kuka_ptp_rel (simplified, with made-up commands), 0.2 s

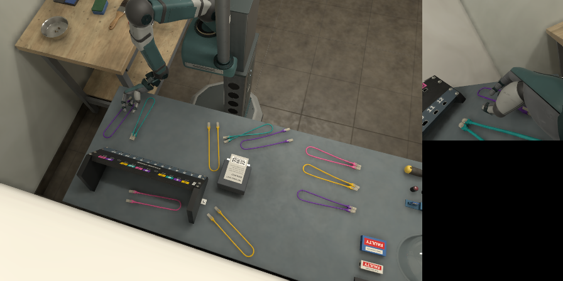R joints -56 54 132 -79 78, 325 451 899, -8 93 -36, 100 8 -1, 12, tips 15 27 124, 15 66 125, 6 43 75. Torso joints 667. Base. Camera -294 938 2090, 16 -35 -93, -95 -29 -5

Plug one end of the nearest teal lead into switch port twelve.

PTP_REL {A1 -2.05, A2 1.57, A3 -2.39, A4 0.78, A5 0.01}
GRIP(11.7)
